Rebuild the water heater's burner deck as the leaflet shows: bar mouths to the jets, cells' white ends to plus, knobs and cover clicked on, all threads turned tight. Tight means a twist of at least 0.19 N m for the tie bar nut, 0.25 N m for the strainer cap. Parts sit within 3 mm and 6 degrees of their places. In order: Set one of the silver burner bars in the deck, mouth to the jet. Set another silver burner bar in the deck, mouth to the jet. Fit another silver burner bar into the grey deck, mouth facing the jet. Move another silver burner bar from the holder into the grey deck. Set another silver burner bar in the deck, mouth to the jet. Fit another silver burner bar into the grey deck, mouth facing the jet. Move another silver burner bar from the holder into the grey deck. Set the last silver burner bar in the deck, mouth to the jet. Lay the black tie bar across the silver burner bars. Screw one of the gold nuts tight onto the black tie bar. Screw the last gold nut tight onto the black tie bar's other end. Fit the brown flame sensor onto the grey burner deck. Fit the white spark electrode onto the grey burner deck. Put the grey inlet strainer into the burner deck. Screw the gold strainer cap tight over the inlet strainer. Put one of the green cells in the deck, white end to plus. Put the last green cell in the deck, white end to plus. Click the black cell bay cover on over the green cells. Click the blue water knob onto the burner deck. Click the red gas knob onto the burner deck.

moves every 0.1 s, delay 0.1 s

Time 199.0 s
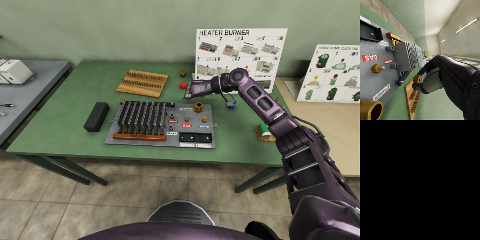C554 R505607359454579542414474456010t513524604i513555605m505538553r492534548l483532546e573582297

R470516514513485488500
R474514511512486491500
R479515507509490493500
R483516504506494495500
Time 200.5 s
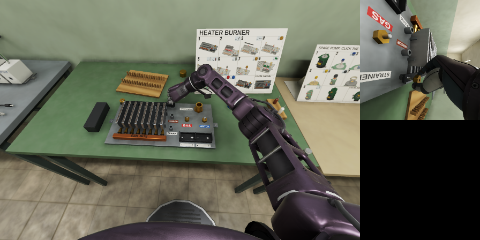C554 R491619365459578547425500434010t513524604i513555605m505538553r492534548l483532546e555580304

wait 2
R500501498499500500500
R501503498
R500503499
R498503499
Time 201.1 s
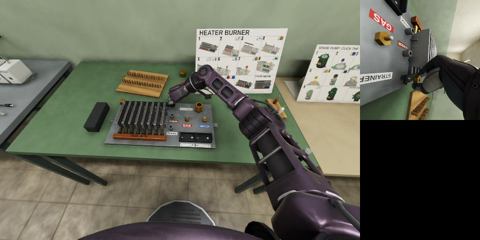C554 R492620365459579546425499434010t513524604i513555605m505538553r492534548l483532546e555581304

R498503499
R499504499
R500506499
R499499499
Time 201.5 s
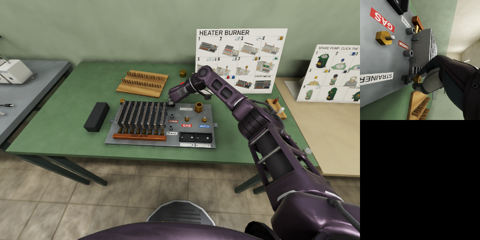C554 R491621365459578546425499434009t511525604i513555605m505538553r492534548l483532546e554581304

hold
hold
hold
R499499499
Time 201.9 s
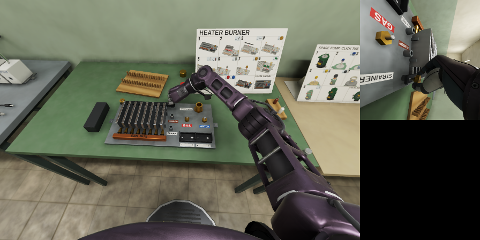C554 R491620365459579546425499434010t513524604i513555605m505538553r492534548l483532546e555581303

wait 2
R500499499500499502500
R501498499500499504500
R502498499500498506500
R502498500500499506500
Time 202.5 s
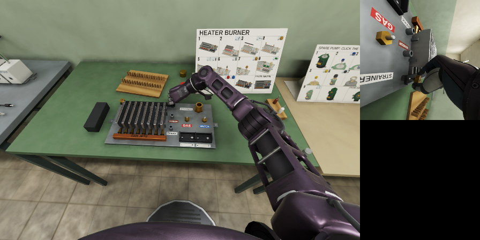C554 R492620365456577546425496434010t513524604i513555605m505538553r492534548l483532546e555582303

R501499500500499505500
R500499499500499503500
hold
hold
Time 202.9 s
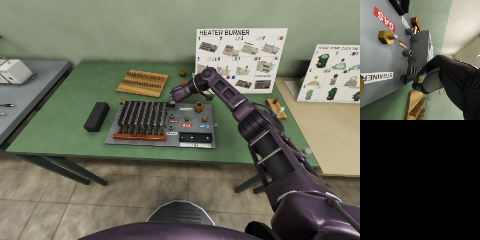C554 R492619365450574545427492432010t513524604i513555605m505538553r492534548l483532546e555583303

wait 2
R500500500
R500502500499500500500
R499504499
R499505499
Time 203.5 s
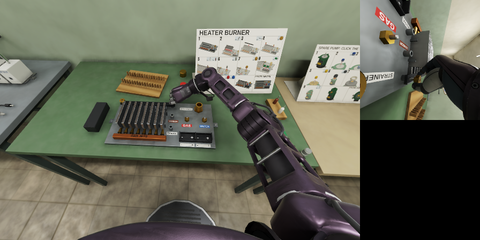C554 R492620365450575544427491432010t513524604i513555605m505538553r492534548l483532546e554583303

R499506499
R499506499
R499505499
hold
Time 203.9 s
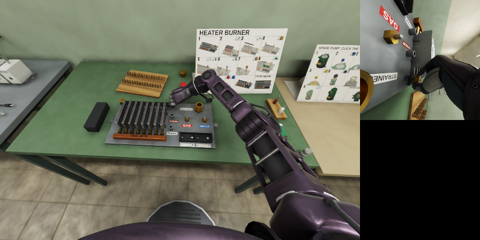C554 R492622365450575544427491432009t512525604i513555605m505538553r492534548l483532546e553584303

R499499499
hold
hold
hold
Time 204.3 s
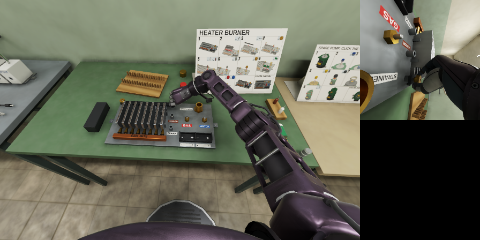C554 R492622365450575544427491432010t513524604i514556605m505538553r492534548l482532547e553584303

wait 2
Rt502511497i502489497l500499501
Rt501504499i501496499
R500500499t500499500i500501500l500501500
Rt500497500i500503500l500501499
Rt500496500i500504500
Ri500503500
Rt500496500r500500501l501500500
Rm500499504r500499502l500500501
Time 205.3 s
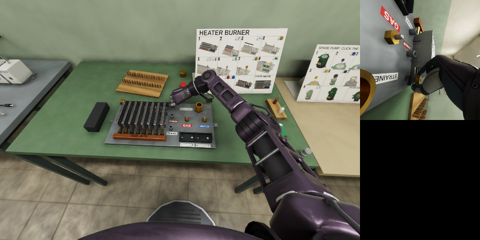C554 R492622365450575544427491432017t512520604i513560605m505538553r492534548l482533546e553584303

Rm500498506r500499505l500500503
Rm500499506r500500504
R499499500i499501500m500500505r500500503
R499494500500501500500m500501504r500500502l500500501
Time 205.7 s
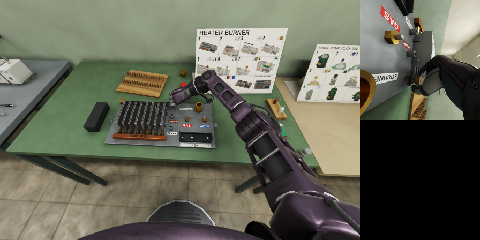C554 R492622365450575544427491432018t512518604i513560605m505536559r492534552l482533549e553584303

R499487500499502500500l500500501
R501483502496509501500r500500502
R503482504492516503500m500500501e517497498
R503484505487523503500r500500502e520497496
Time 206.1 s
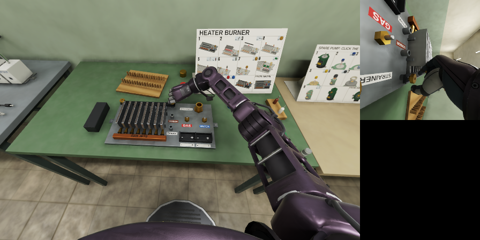C554 R493617366454576545420487441019t512518604i512561605m505537562r492534554l482533550e557583302

R501487503484527502500
R499491502482530501500
R498493500482531501500
R498495500481531500500
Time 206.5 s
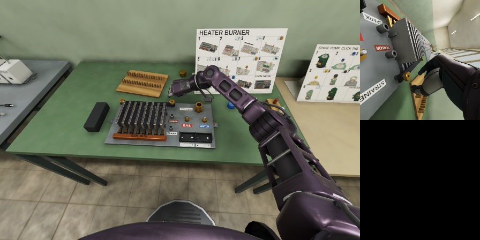C554 R494614368469586542405476479019t512518604i512561605m505537562r492534556l482533550e564581301

R497497500480530499500
R494500499479529496500
R493503499478528494500
R493505498479526493500e488480511
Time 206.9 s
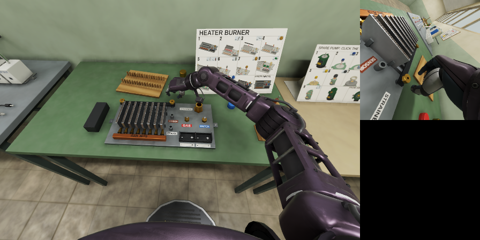C554 R493614367487596526404481522019t512518604i512561605m505537562r492534556l482533550e564576303

R493506498481523493500
R494505498484519494500
R495504499487516495500
R497502499491511497500
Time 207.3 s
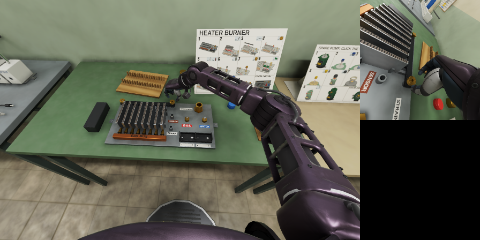C554 R492617366498600505413496549019t512518604i512561605m505537562r492534556l482533550e559571306

R498501499494507498500
hold
hold
hold
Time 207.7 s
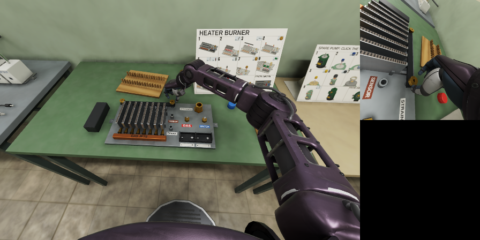C554 R491617366500600500416500555019t512518604i512562605m505536562r492534556l482533550e557570307

Rt500499501i500501501m500500501
Rt500494501i501507501m500500508
Rt500484501i502516501m499506525
Rt500477500i504521500m498530540
Rt500477498i505521498m500547535
Ri506513497m501546519
